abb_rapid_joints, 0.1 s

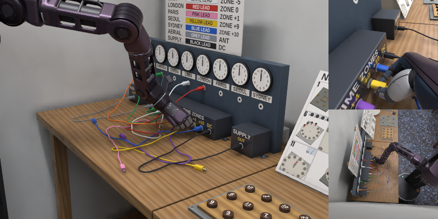R joints 10 86 -67 86 26 -54 -159, 261 -642 30, 54 -39 -74, -72 -68 -17, 1, tips 12 31 104, 13 50 105, 6 38 53, -8 36 47, -18 35 43. Torso joints 722. Base. Camera -1001 -715 492, 94 12 -31, 12 -99 0
MoveAbsJ [10.1,86.2,-66.8,86.1,26.5,-54.2,-158.5], vmax, fine, tool0;
g_MoveTo 0.5;
Set_thumb [12.1,30.8,103.9];
Set_index [13.1,50.1,105.2];
Set_middle [5.6,37.7,52.9];
Set_ring [-8.3,36.0,47.0];
Set_little [-18.4,34.9,42.6];
Set_torso [722.5];
Set_base [0.0,0.0,0.0];

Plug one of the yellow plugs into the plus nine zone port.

MoveAbsJ [11.1,85.2,-66.1,83.8,27.2,-53.7,-160.8], vmax, fine, tool0;
g_MoveTo 0.0;
Set_thumb [17.5,52.6,94.3];
Set_index [18.1,26.3,94.1];
Set_middle [5.6,37.7,52.8];
Set_ring [-8.4,36.4,47.4];
Set_little [-18.1,34.9,42.5];
Set_base [0.3,0.0,0.0];
